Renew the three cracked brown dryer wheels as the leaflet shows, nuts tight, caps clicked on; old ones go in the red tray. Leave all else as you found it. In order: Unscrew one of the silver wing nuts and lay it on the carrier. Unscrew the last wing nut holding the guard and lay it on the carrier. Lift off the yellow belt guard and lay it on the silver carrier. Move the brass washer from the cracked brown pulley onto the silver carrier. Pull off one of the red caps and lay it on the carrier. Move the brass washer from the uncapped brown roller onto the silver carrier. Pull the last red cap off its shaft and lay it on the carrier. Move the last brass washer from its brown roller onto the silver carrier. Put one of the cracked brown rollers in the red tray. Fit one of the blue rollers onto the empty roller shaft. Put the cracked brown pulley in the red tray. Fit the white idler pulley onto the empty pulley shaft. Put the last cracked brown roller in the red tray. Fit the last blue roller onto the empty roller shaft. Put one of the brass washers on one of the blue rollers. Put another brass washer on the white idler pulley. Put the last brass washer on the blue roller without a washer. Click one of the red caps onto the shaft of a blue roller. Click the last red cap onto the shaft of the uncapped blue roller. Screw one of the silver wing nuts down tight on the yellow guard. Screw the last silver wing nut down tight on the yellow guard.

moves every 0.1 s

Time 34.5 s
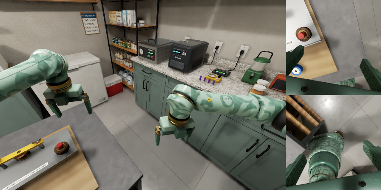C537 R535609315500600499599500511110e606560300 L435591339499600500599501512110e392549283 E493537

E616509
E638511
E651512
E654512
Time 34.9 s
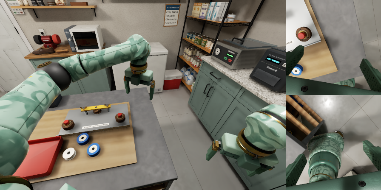C540 R577608282499600500588500453110e627559230 L508590358499600500589501454110e441548336 E528540

E646511
E629510
E603508
E570506
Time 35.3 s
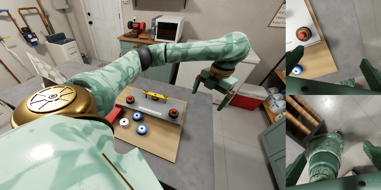C543 R593608236499600500551500414110e609558165 L573589336499600500552501415110e505547353 E559542

hold
hold
hold
hold
hold
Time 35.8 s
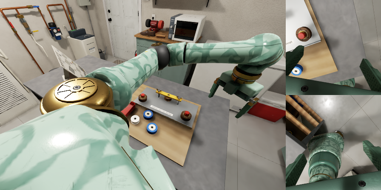C543 R593607228499600500544500410110e603558156 L582589329500600500544501410110e516547352 E564542

hold
hold
L490505512500505500494
L480510526500510500486
L474513534500513500500
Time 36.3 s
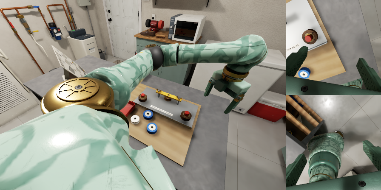C543 R593607228499600500544500410110e603558156 L577592337500600500535501406096e510549355 E564542

L471514537500515500492
L471515537500515500500
L471515537500515500493
L471515538500515500500
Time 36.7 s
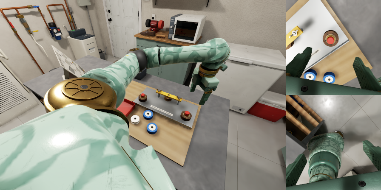C543 R593607228499600500544500410110e603558156 L566598351500600500515500401081e495554360 E564542

L471515538500515500492
L471516538500515500500e471511503
L471515538501516500492
L471515537501516500500
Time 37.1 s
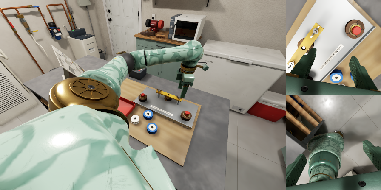C543 R593607228499600500544500410110e603558156 L551605370500600500488500401065e482558361 E564542

L472515537500515500492
L472515538500515500500
L471515538501515499492
L471515537501516499500
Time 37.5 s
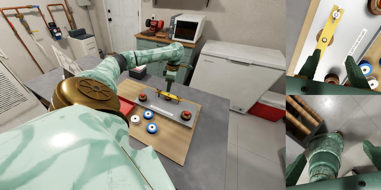C543 R593607228499600500544500410110e603558156 L538612387500600500466500406049e472559361 E564542

L472515536501515500495
L475513533501513500500
L479510527500511500500
L488506514500506500500
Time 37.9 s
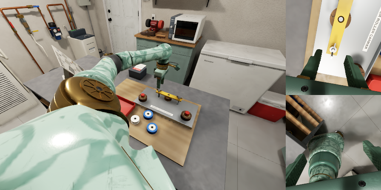C543 R593607228499600500544500410110e603558156 L529618400500600499449499414044e468560361 E564542

L497502504501502500500
L500499500
hold
hold
hold
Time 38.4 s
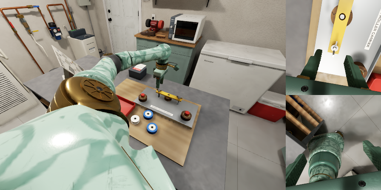C543 R593607228499600500544500410110e603558156 L528618400500600500448500414044e468560361 E564542

L501499499
hold
hold
hold
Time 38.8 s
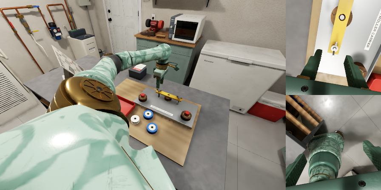C543 R593607228499600500544500410110e603558156 L529618400500600500449500414044e468560361 E564542

L491504483
L483510468
L484521472
L492529483
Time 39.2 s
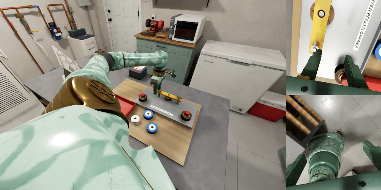C543 R593607228499600500544500410110e603558156 L524624390500600501448501414044e460557360 E564542

L508521491
L521507496
L522500506
L515499516
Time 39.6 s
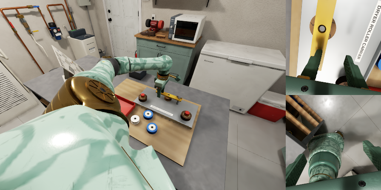C543 R593607228499600500544500410110e603558156 L531628391500600500449500414043e465562360 E564542

L501500523
L487500525
L475500517
L470500507
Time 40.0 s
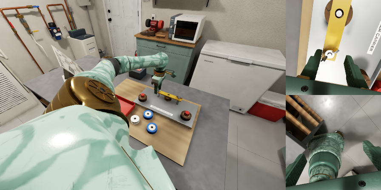C543 R593607228499600500544500410110e602558156 L524628399500600500448500414044e466562360 E564542

L475499493
L485499481
L500500474
L513500474
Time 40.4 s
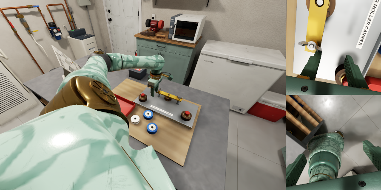C543 R593607228499600500544500410110e603558156 L521628391500600501449501414044e458557360 E564542

L524499483
L530499494
L524499508
L514499519
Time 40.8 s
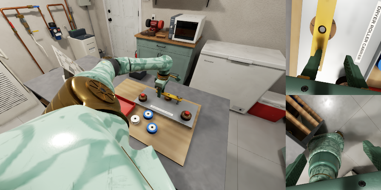C543 R593607228499600500544500410110e603558156 L531628391499600500449500414043e465563360 E564542

L499499524
L485500524
L474500516
L470500506
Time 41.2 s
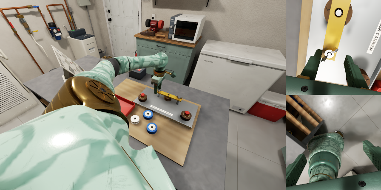C543 R593607228499600500544500410110e602558156 L526628398500600500448500414044e465563360 E564542

L475500492
L486499480
L501499474
L515499475
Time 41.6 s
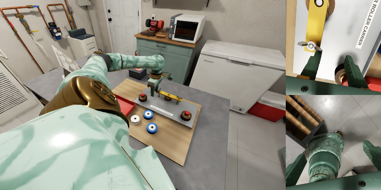C543 R593607228499600500544500410110e603558156 L521628391500600501449501414044e457557359 E564542

L525500484
L530500494
L524500509
L513500520
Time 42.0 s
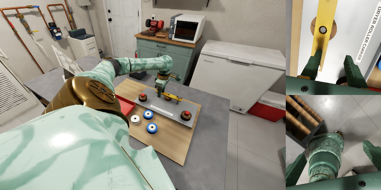C543 R593607228499600500544500410110e603558156 L531628391500600500449500414043e466563360 E564542

L497500525
L483499524
L473499515
L470500504
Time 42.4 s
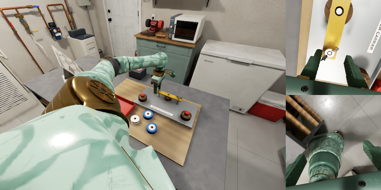C543 R593607228499600500544500410110e602558156 L524628399500600500448500414044e465563360 E564542

L477500490
L488499479
L503499474
L516499475
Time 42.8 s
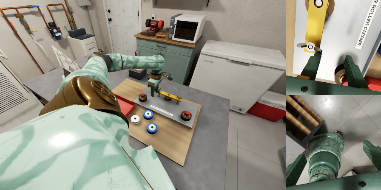C543 R593607228499600500544500410110e603558156 L521628391500600501449501414044e458558359 E564542

L526499485
L529500496
L523500511
L512499521
